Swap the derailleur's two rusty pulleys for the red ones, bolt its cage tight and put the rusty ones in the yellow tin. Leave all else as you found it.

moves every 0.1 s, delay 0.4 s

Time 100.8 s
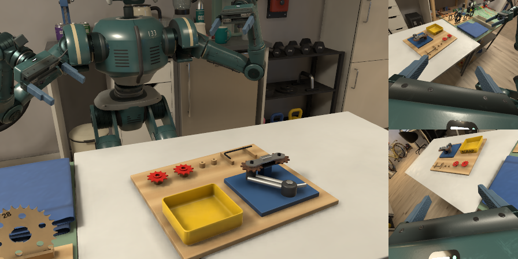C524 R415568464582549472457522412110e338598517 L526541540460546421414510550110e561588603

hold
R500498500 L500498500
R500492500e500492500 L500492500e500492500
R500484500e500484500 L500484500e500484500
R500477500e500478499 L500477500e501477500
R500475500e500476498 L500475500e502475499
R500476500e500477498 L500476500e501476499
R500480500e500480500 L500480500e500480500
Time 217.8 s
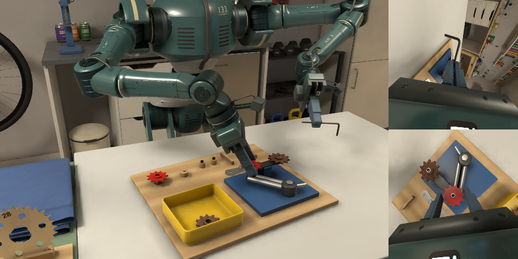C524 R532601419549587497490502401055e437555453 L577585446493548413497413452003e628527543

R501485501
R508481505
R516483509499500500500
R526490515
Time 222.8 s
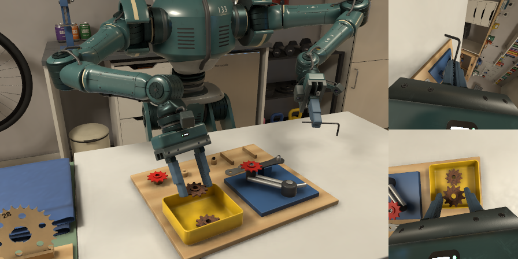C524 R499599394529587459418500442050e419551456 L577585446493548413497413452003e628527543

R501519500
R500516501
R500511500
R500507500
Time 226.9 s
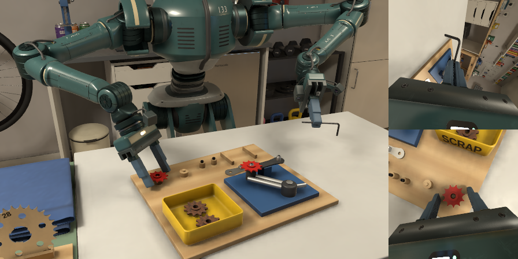C524 R477610422544587477454500411062e390549475 L577585446493548413497413452003e628527543

hold
hold
R499491500
R500482500
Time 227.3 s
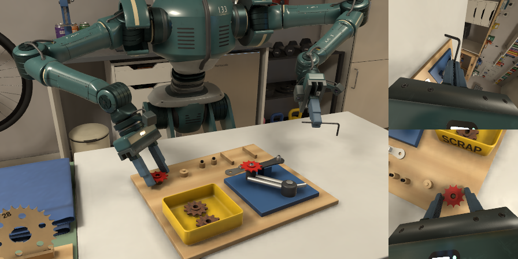C524 R477610422545586477454500411050e390549476 L577585446493548413497413452003e628527543

R505475500500499501500
R511472501500497501500
R525473502500495500500
R539479503500494500500
R547488503500494500500e532502473
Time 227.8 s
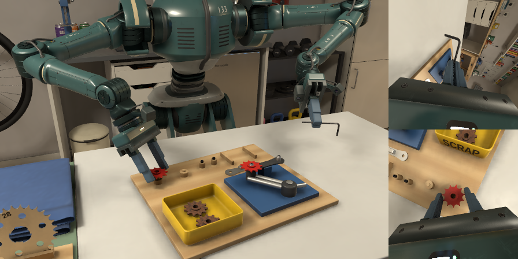C524 R477604422545586477454500411050e390548475 L577585446493548413497413452003e628527543

R549495503500493500500e534501474
R551498504500492500500e539505475
R550500504499492500500e541506478
R551500504499492499500
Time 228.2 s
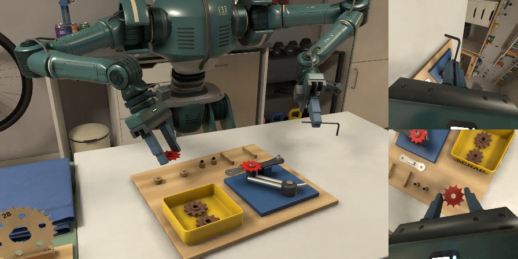C524 R490594423546587480460500408050e399548467 L577585446493549413497413452003e628527543

R551500504500492499500
R550500504500492500500
R550499504500492500500
R549499503500493500500
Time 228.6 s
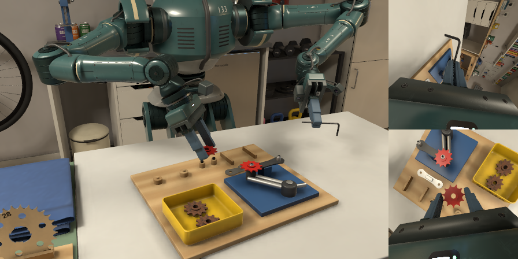C524 R512593425548587486472500404050e417550457 L577585446493549413497413452003e628527542

R547500503499494499500
R539503503499496499500
R526506502499497500500
R514505501
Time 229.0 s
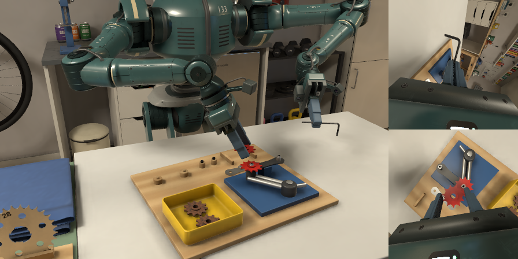C524 R534593427549587492484500401050e438551452 L577585446493549413497413452003e628527542

R505502500
hold
R500500500
hold
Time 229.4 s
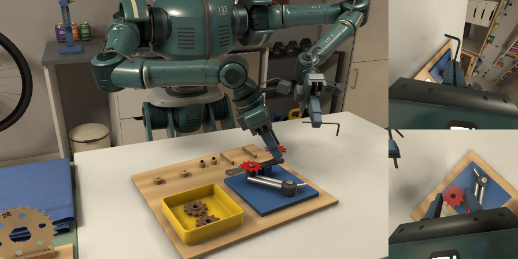C524 R549595429549587495490500401050e450551452 L577585446493549413497413452003e628527542

hold
R500504500502500499500
R500507500503500499500
R500506500
R501504500
R501503500
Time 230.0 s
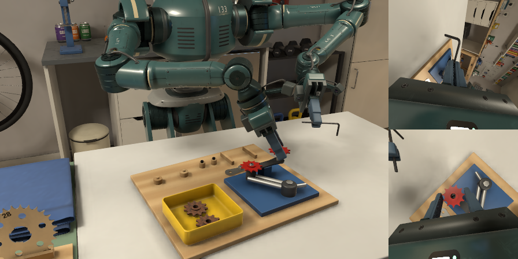C524 R550595429550587495490500401050e450552452 L577585446493548413497413452003e628527543

R500503500
R499504500
R499504500
R499505500
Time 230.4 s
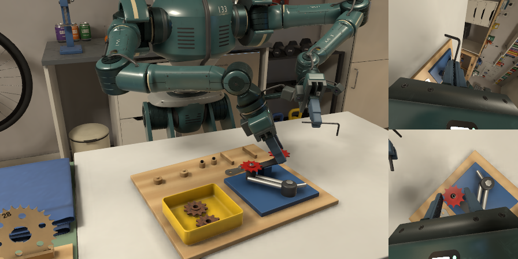C524 R550598429550586497490502401050e451553452 L577585446493548413497413452003e628527543

hold
hold
R500504499
R500502499
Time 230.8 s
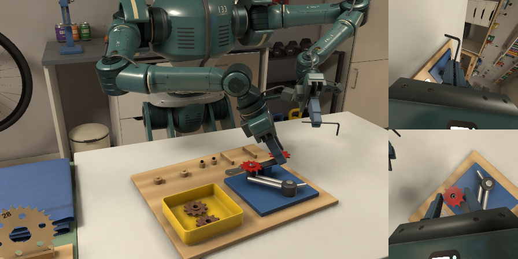C524 R550598429551586496490502401050e450554452 L577585446493548413497413452003e628527543

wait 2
R500502500
R500502501
R499502501
hold
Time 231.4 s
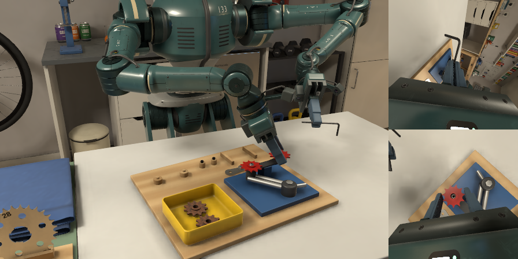C524 R551598428551586497490502401050e451553452 L577585446493548413497413452003e628527543

R498502500
hold
R499502499
hold
R501500499
R501500499
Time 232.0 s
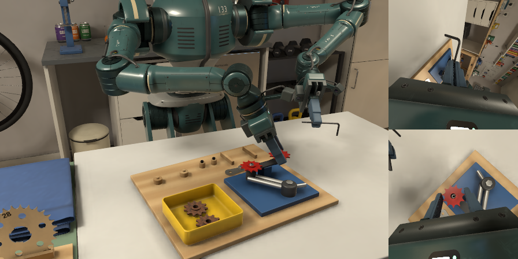C524 R550599429550586497490502401050e450554452 L577585446493548413497413452003e628527543

R501501499
R500502500
hold
hold
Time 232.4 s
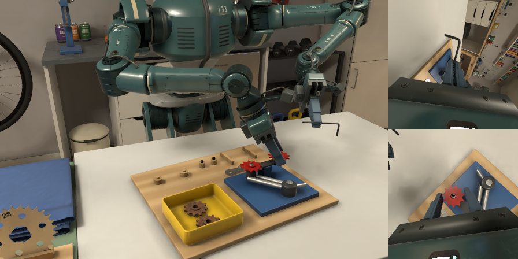C524 R550599428550586497490502401050e451554452 L576585446493548413497413452003e628527543

hold
R500503500
R500505500500500500512
hold
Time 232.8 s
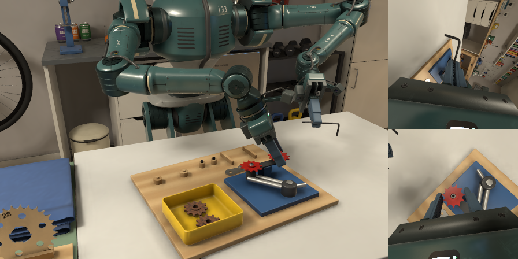C524 R550599429550586497490502401050e450554452 L577585446493548413497413452003e628527543

R500501500
hold
R500499500
R500493500
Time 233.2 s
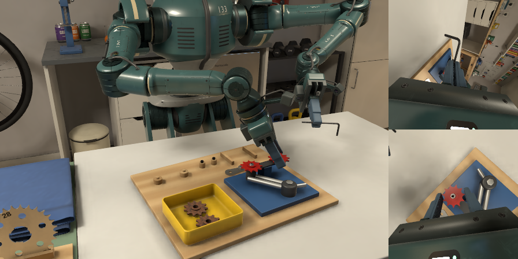C524 R550601428550586497490502401059e450555452 L577585446493549413497413452003e628527543

R499485500500501500500
R495481503500507500500
R490481506500514500478
R483486509500520500500
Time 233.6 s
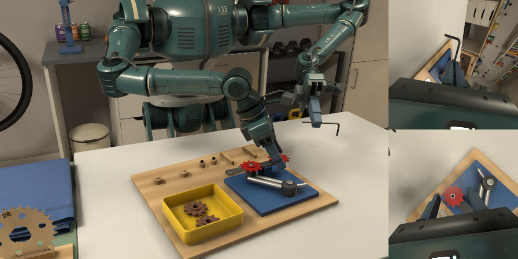C524 R550600428550586497490502401062e450554452 L577585446493549413497413452003e628527543

R477492511500524501500
R475498513500526501500
R476501513500526500500
R477506512500526500500
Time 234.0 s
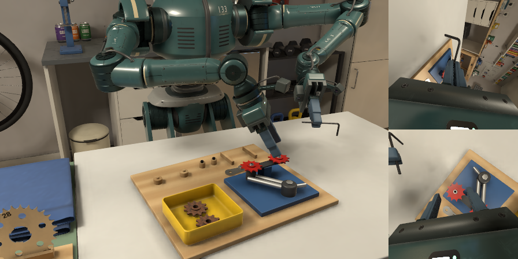C524 R546592431549586487471502404051e445550451 L577585446493548413497413452003e628527543

R479511512500527501500e497504501
R484517509500526501500e504507501
R489522506500523501500e509512502
R493523504500519501500e510513502
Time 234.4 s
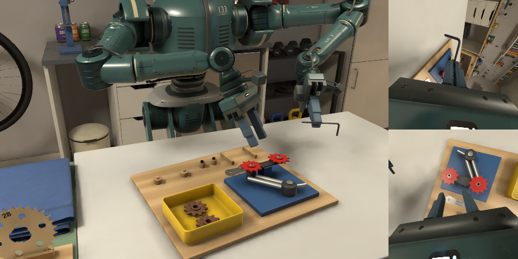C524 R535592436540586469437501423040e438550452 L577585446493548413497413452003e628527543

R497520502500514500500
R499512500500507500500
hold
hold
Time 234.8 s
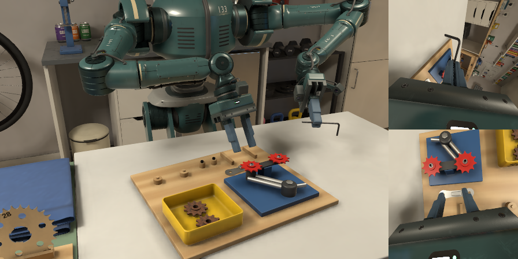C524 R530601439526586457414500448040e441555452 L577585446493549413497413452003e628527543

hold
R502506498
R503513495500501500500
R503514495
R502510496
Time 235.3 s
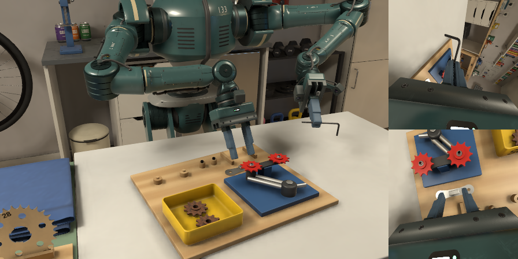C524 R530604439523586455411500454040e442556453 L577585446493548413497413452003e628527543

R501506498
R500504499
hold
R500501500
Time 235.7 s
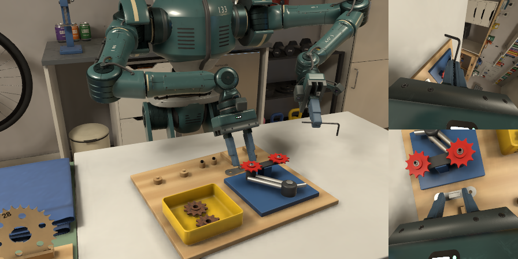C524 R531609437523587455411500455040e443559453 L577585446493549413497413452003e628527543

R500500500500500500476
hold
R500500500
hold
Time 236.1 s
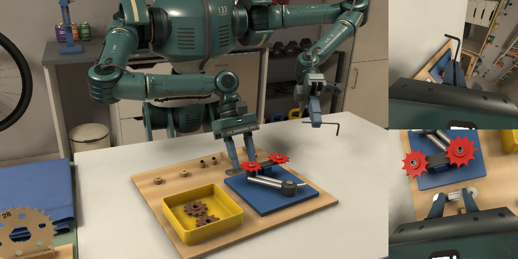C524 R531610437523586455411500455040e443559454 L577585446493548413497413452003e628527543

hold
hold
hold
hold
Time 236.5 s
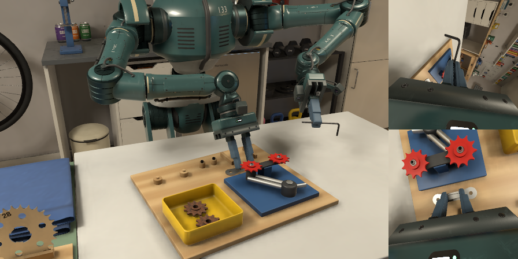C524 R531610437523587455411500455027e443559454 L577585446493548413497413452003e628527543

R500489500
R500478500
R501473499
R502472497
R508470491
R514472484
R516483481
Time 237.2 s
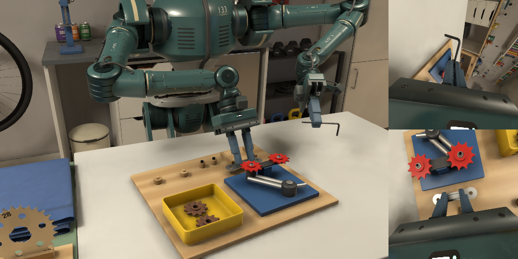C524 R531604437523586455411500455027e443556453 L577585446493548413497413452003e628527543

R514496483
R509501489
R504501495
R501500498
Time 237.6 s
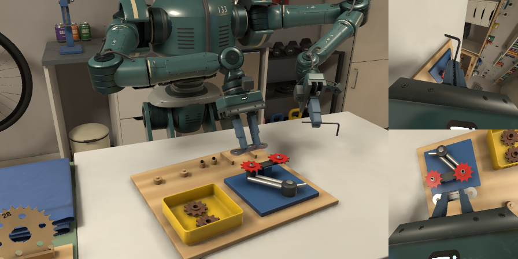C524 R535592432523587456411500455027e448550451 L577585446493548413497413452003e628527543

hold
hold
hold
R503502494
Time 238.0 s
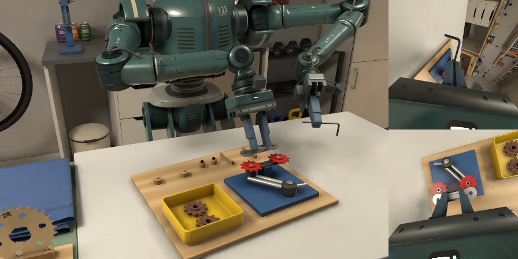C524 R538592428523587455411500455027e451550451 L577585446493548413497413452003e628527543

R506503488
R506504488500499500500
R505504491
R503505495
R501504498
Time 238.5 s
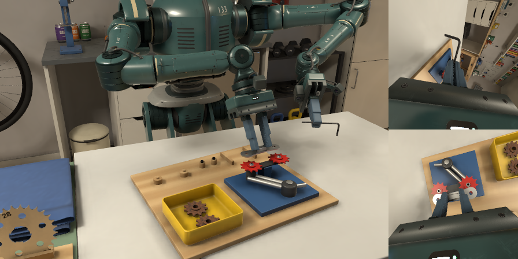C524 R539593426523587456411500455027e452551451 L577585446493548413497413452003e628527543

R500503500
R500502500
R500503500
R500503500
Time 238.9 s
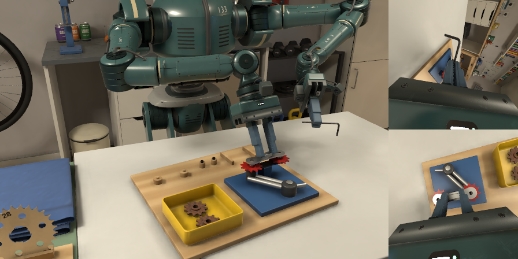C524 R541595423523587456411500454027e453551452 L577585446493549413497413452003e628527543

hold
hold
R500501500500500500513
hold
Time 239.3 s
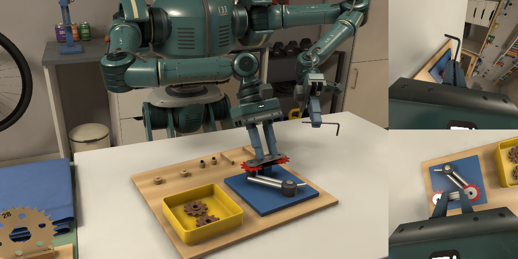C524 R541596423523587456411500454027e453552452 L577585446493548413497413452003e628527543

R500501500
hold
R500496500
R500489500
R495486504502494501500
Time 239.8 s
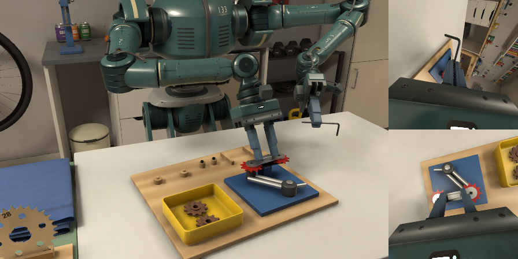C524 R541596423523586455411500454039e453552452 L577585446493549413497413452003e628527543

R486490510504483502500
R479495515506473504474
R476498519507465506500
R475500520507460508500
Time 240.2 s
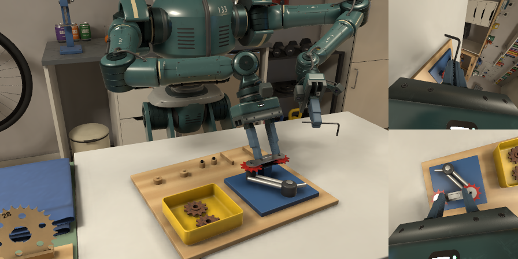C524 R541593423524587456412500453040e452550451 L577585446493548413497413452003e628527543

R476500518506458510500
R477500517504458511500
R478501517503458511500
R478504517501457511500
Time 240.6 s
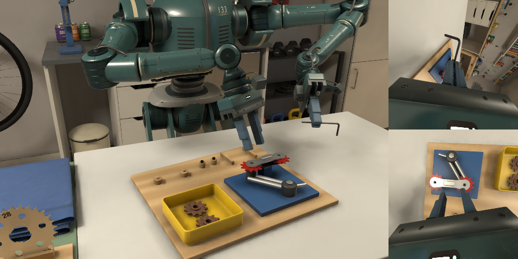C524 R531591430532592477441500420024e438548451 L577585446493548413497413452003e628527543

R478506517499458511500
R479511516497458511500
R480518515496458510500e500498500
R485523512496462509500e501501500
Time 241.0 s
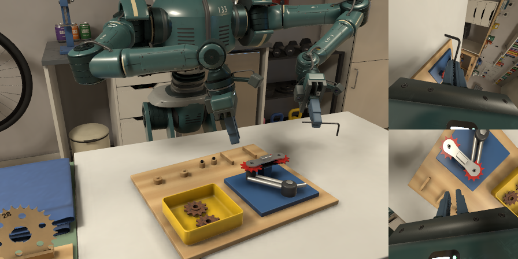C524 R521591438523597500500500400014e435546451 L577585446493548413497413452003e628527543

R491524506495470506500e503504500
R497519503496480504500
R499510501498489502500
R500504500
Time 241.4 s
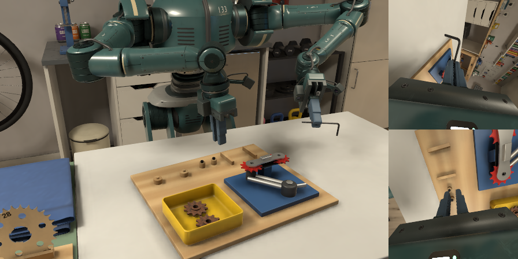C524 R512597444506600504559500419014e435545451 L577585446493548413497413452003e628527543

hold
R500500500500500500500
hold
hold
